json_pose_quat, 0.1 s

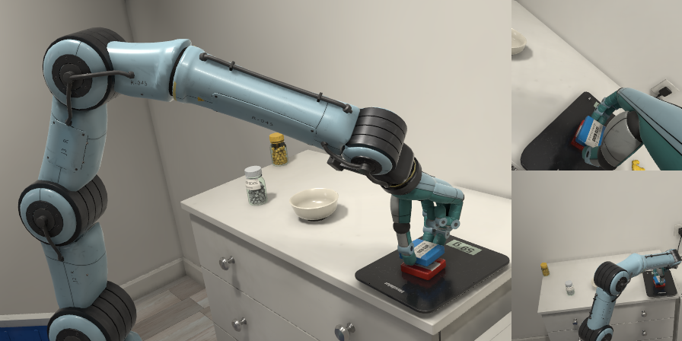R 850 58 64, 0 0 -100, 64 77 0, 51, tips 18 21 148, 28 89 149, 8 89 149, -12 51 67, -26 49 60. Camera 776 -816 552, -20 92 -34, 98 15 -16
{"arm": {"position": [0.850, 0.058, 0.064], "rotation": [0.000, -0.338, -0.941, 0.001], "gripper": 0.051, "thumb": [0.018, 0.021, 0.148], "index": [0.028, 0.089, 0.149], "middle": [0.008, 0.089, 0.149], "ring": [-0.012, 0.051, 0.067], "little": [-0.026, 0.049, 0.060]}}

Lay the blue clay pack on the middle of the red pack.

{"arm": {"position": [0.850, 0.058, 0.059], "rotation": [0.000, -0.337, -0.941, 0.001], "gripper": 0.036, "thumb": [0.018, 0.032, 0.147], "index": [0.027, 0.084, 0.149], "middle": [0.008, 0.084, 0.148], "ring": [-0.012, 0.050, 0.067], "little": [-0.025, 0.048, 0.061]}}
